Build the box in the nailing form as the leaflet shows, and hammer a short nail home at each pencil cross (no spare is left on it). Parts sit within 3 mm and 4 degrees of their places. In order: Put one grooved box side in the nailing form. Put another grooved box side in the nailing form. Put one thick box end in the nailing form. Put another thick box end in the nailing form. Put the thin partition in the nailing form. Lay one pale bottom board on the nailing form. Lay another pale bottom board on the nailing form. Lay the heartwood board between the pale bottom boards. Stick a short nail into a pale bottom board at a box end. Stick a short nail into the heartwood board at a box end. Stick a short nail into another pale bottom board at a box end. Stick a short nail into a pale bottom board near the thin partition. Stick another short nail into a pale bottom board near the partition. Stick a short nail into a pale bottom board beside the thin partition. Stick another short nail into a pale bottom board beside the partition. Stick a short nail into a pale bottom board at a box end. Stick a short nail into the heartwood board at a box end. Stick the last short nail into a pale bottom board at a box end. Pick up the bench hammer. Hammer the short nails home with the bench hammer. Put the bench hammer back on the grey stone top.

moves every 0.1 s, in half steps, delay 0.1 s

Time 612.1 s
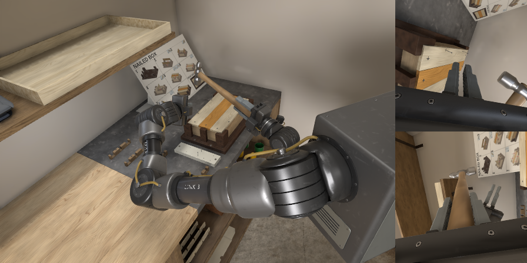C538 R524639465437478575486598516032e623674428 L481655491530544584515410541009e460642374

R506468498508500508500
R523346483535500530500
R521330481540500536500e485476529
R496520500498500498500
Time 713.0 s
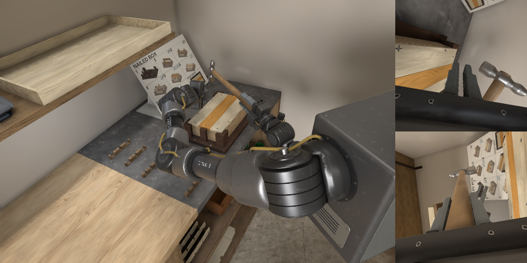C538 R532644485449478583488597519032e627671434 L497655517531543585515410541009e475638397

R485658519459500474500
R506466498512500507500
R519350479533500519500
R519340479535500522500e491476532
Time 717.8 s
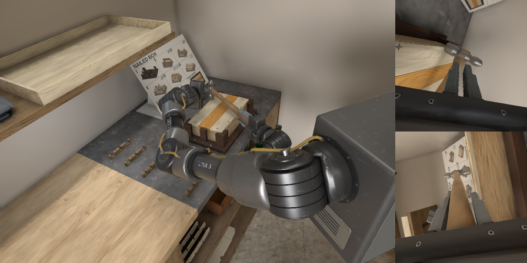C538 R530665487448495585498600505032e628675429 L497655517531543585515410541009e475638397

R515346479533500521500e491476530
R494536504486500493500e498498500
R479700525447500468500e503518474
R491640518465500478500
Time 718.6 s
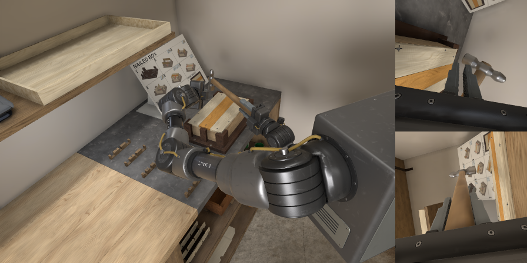C538 R532648485448482584491598516032e628674432 L497655517531543584515410541009e475638397

R506444490
R502490498
hold
R502494498508500504500
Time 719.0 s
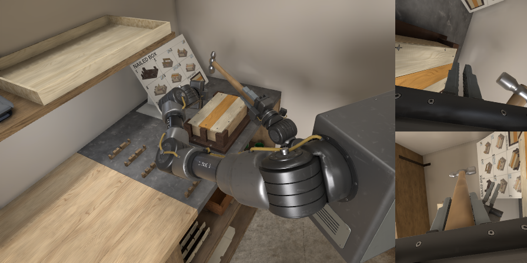C538 R533638483449473582486596523032e627671435 L497655517531543585515410541009e475638397

R500494498508502504500
R500496500506502506500
R487590517479502489500
R472736535440500465500e504530462
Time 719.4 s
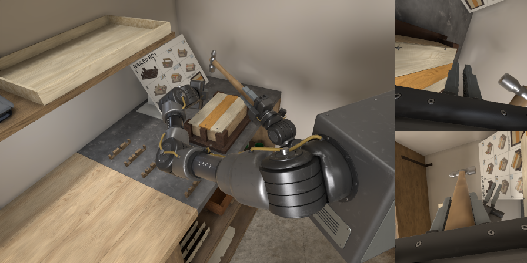C538 R533638484450472582485596524032e626671435 L497655517531543585515410541009e475638397

R479720527444500466500
R500542504494502496500
R517384481529502515500
R521316475541500524500e494474534
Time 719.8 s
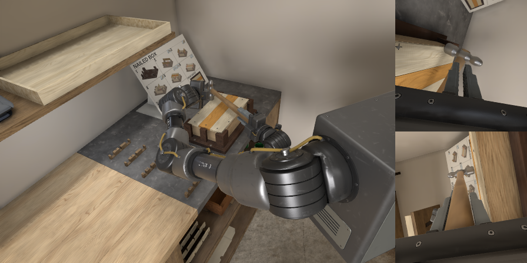C538 R530662487449493585497600507032e627675430 L497655517531543585515410541009e475638397

R506428492514500509500e497486518
R483650519459500476500e501512482
R481698523449500468500
R498546504490500492500
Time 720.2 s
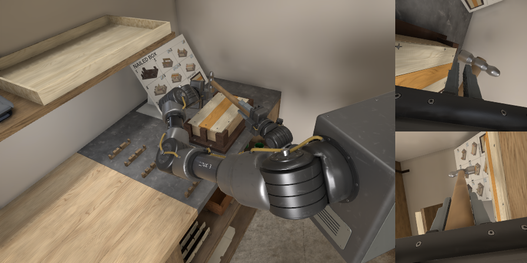C538 R530663487449498586499600502033e626673432 L497655517531543585515410540009e475638397

R515388481527500513500
R521318475539500524500
R508424492512500509500e497486518
R483644519459500476500e501510484
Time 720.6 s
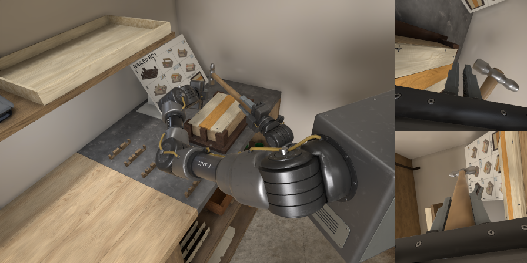C538 R532645485450477583488597520032e626673432 L497655517531543584515410541009e475638397

R481696525449500468500
R498540506492500494500
R515386483527500515500
R521314475541500524500e496474538
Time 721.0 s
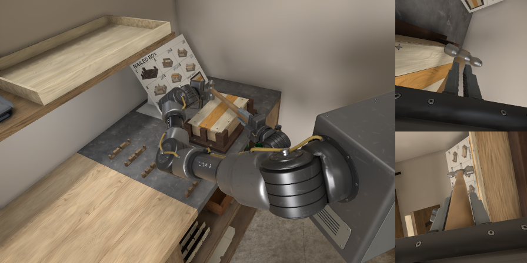C538 R530662487449492585496600507032e627674430 L497655517531543585515410541009e475638397

R506428490512500509500e497486518
R483644517457498474500e501512482
R481696525447500468500e505522470
R500538504490500494500
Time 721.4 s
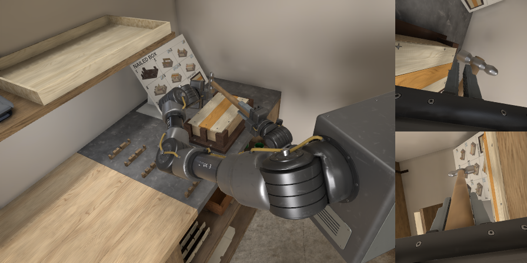C538 R530664487448498586499600502033e626673432 L497654517531543585515410540009e475638397

R515384483527500515500
R521316477541500524500
R506426490514500509500e495486516
R483646517459500476500e501512482
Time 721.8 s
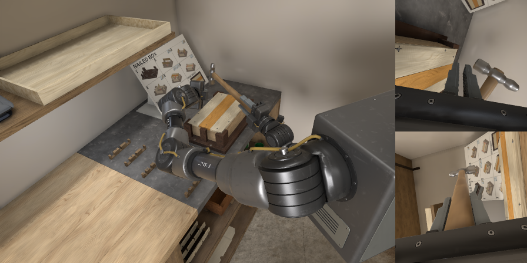C538 R532649485449481584490598516032e626672433 L497655517531543584515410541009e475638397

R479698523449500468500
R500544506490500492500
R515386483527500513500
R521316477541500524500e496472538
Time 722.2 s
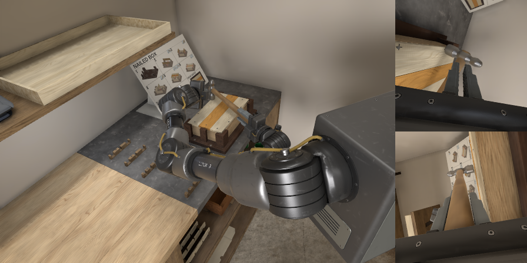C538 R530663487449493585497600507032e627674430 L497655517531543585515410541009e475638397

R506426490514500509500e495486518
R483644519459498476500e501512482
R481696525447500468500e505522470
R500540506490500494500
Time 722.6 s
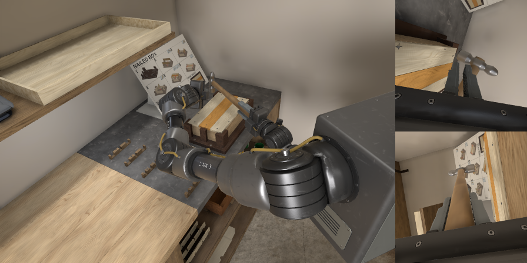C538 R530664487448498586499600502033e626672432 L497654516531543585515410540009e475638397

R515386483527500515500
R521314475541500524500
R517332477539500524500e490472534
R511406483525500515500
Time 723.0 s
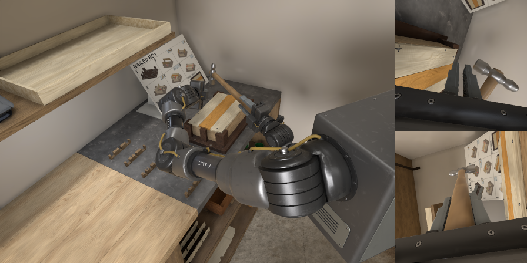C538 R532644485450476583488597520032e626672433 L497655517531543584515410541009e475638397

hold
R502494500
hold
L504496496502500502537
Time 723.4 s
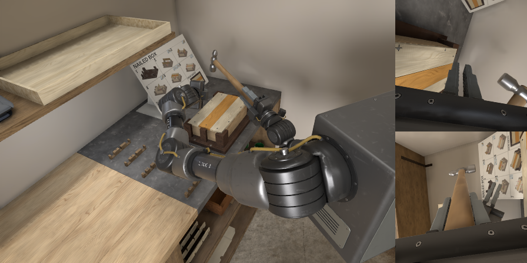C538 R533638484451471582485596524032e626670436 L497655517531543585515410541009e475638397

L511486481512502503500
R504494498 L520474463526504507500
R514492497506492502500 L531456439542506510500
R530488495506482502500 L544440418555510514500
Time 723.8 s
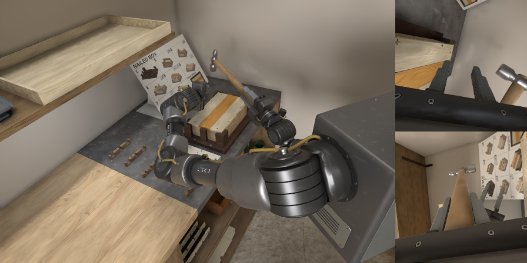C538 R533638484450471582485596524032e626670436 L499652513531535588519407531045e473642393

R552482496506472502500 L554430404561512513500
R568478497504466504500 L558428399563512513500e500576400
R574474497504464504500 L558430397563512513500
R572476495506462504500 L554430400563512511500
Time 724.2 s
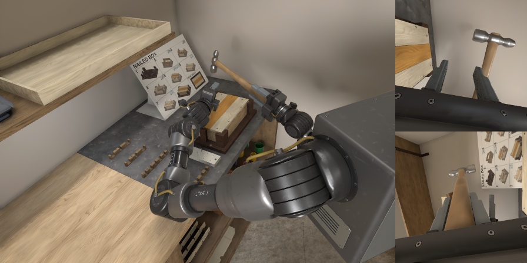C538 R543635483434473570482596520032e644667445 L509639495536503593528404492046e470656374

R572476493506462504500 L552432402565514511500
R572476491504460502500 L548436406564514509500
R572476491502460502500 L546440410566514509500
R570476491502462504500e619412525 L544444416566514509500
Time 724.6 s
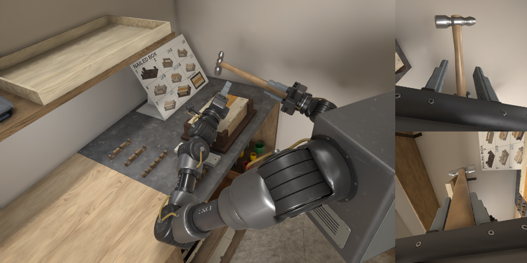C538 R556632481418474550479596515032e672655456 L518627477545470584533418453046e473666360

R570476491502462504500e609414513 L541450420566514509500
R568474489504462504500e600422502 L537452424566514507500
R568474489502460504500e590434490 L535458428566514507500
R566472489502460506500 L533460432566512507500
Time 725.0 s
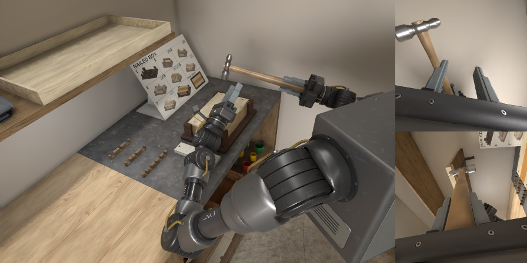C538 R569628479407476527477597509032e694638459 L526618462554441561532447421046e477670356

R564474489502462506500 L529464437564512507500
R560472487502462506500 L527468441564512507500
R557472483502462504500 L526470443566514507500
R555472482500462504500 L524474445566514507500
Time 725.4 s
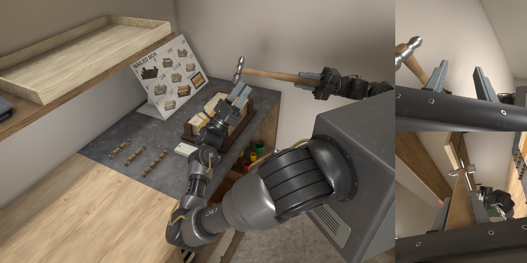C538 R582624476403476500476597503032e707626457 L532611450561426528527486405046e480671360

R551474482500462504500 L524476447566514507500
R547474480500462504500 L522478449566512509500
R541472478500462504500 L520482451564512509500
R535472476500462504500 L518484453564512507500
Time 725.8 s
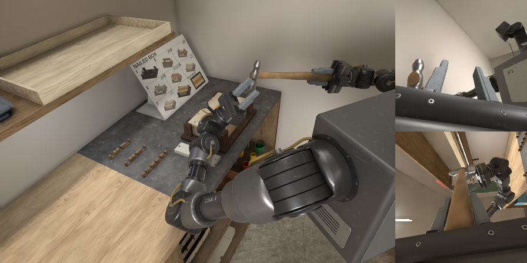C538 R591620472406478475478598497032e713620455 L536607440566425490518529406046e479666371

R529470473500462504500 L518486455564512507500
R521472469500462502500 L518488459564510507500
R512472465500462502500 L516490461564510509500
R500472462500462500500 L514492461564510509500
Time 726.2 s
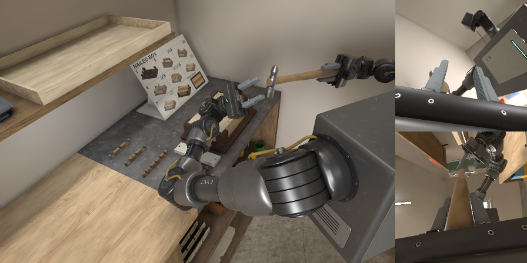C538 R597616466415481450483598493032e712616457 L540605432567441456510566426046e476654383

R486472457502462500500 L512494463564510509500
R474472453502462500500 L513496467564510507500
R458472446502462500500 L513496469564510507500
R443472440502464498500e422494541 L511498473562510507500
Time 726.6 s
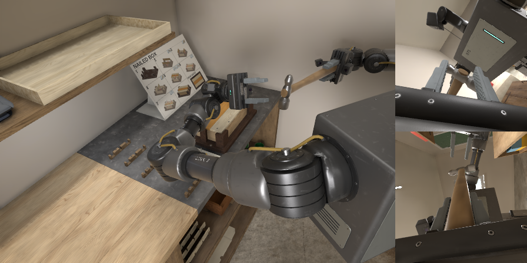C538 R594611458431486429488599492032e704612463 L542603425566469432502592460046e470634394

R429472435500466500500e406488544 L507500478550508508500
R423474435500468500500 L505500484536506506500
R430480447496474500500 L502500490520502503500e492442506
R446486462498484500500 Le496470500
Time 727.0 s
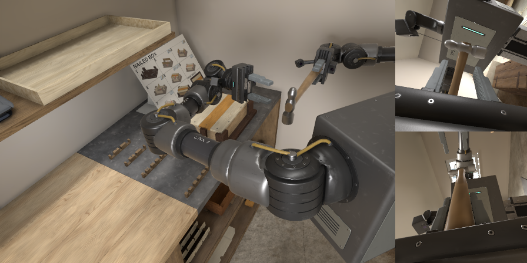C538 R581607446449491414494600494032e686608471 L544603421563495423497599490046e467614400

R473492481
R492496492496498504500
R502496500
R502496500492498502500
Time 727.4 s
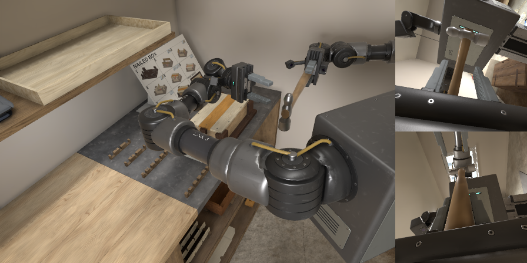C538 R576606442454492412495600494032e677606474 L544604421563496423497600492046e467610400

L500498500
R498496498492500502500
R500496498
hold
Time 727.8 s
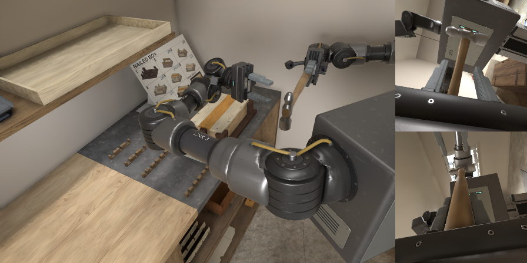C538 R576606442454491412495600492032e677607474 L544603421563496423497600492046e467610400

hold
R500498500
L502500500
R500498500
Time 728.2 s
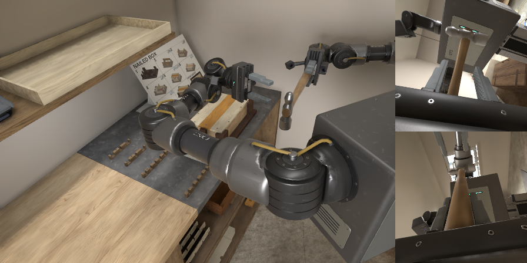C538 R576606442454491412495600492032e677607474 L544603421563496423497600492046e467610400

R500498500
hold
hold
L502500496
L509500486
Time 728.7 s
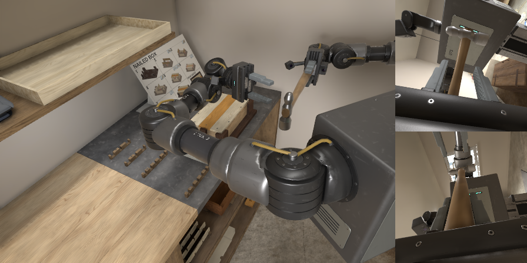C538 R576606443454491412495600492032e677607474 L544603421563496423497600492046e467610400

L519500473502502500500
L530500457
L538500446502504500500
L540500446
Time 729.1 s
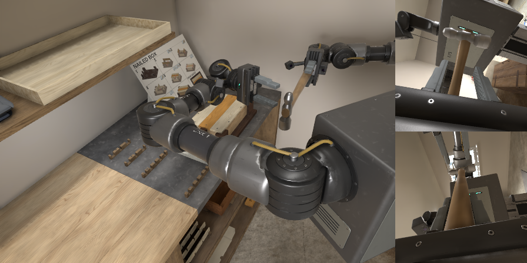C538 R576606443454491412495600492032e677607474 L548604416563496422496600492046e466607400

L536498452502502500500
L528498463
L519498473
L511500485
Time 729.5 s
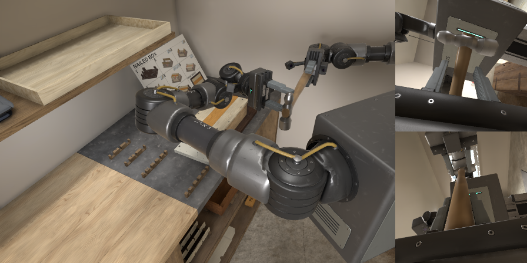C538 R576606443454491412495600492032e677607474 L555603407561497421497600493046e466597400

L504500494
hold
hold
L500500500500500502460
L500500500500500502460
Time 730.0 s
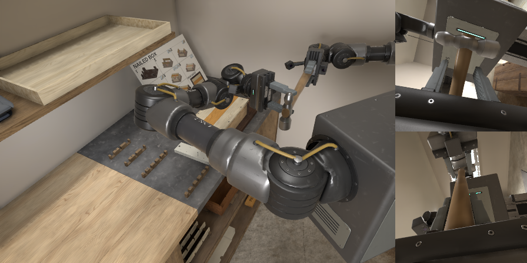C538 R576606443454491412495600492032e677607474 L555603406562497421497600493046e466594400

L500500498500500500460
L502500498500500500463
R500496498492500504500
hold
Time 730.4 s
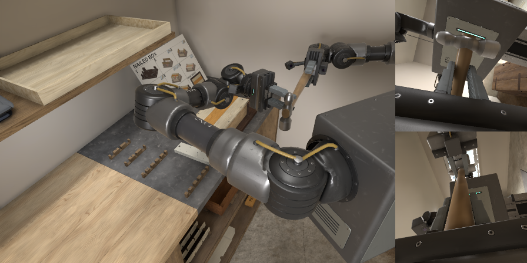C538 R576606443454491412495600493032e677607474 L556603406562497421496600494024e466594400

hold
hold
L500500500
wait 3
R500496500498500500522
hold
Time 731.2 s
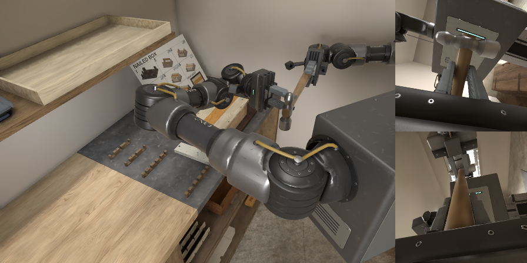C538 R576606443454491412495600492032e677607474 L556603406561497421496600493024e466594400

R500498498
hold
hold
hold
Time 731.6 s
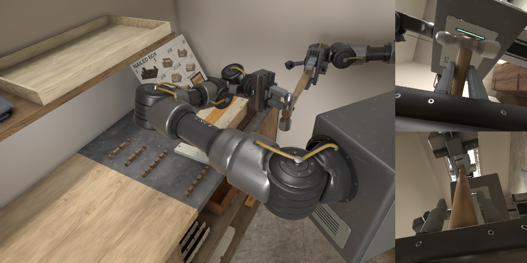C538 R576606443454491412496600492054e677607474 L556604406561498421495600493024e466594400

R504500506
R511502522
R524504543
R533508563
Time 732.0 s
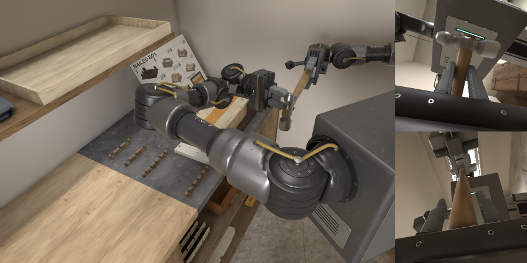C538 R577606444454490412495600491054e677608474 L555604406562498421496600494024e466593400

R541510578
R546510588
R540506584506498498500
R521498571512494495500
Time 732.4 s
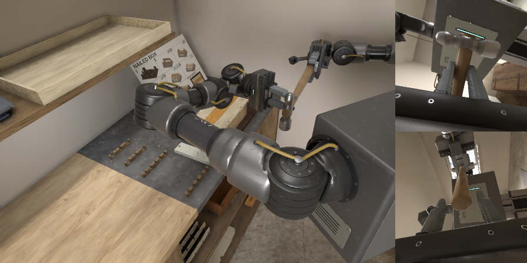C538 R584608458454490412495599491054e679609473 L556604406562498421496600494024e466593400

R488484537524490491500
R446472492535488484500
R416462458543484480500
R405458444547484480500
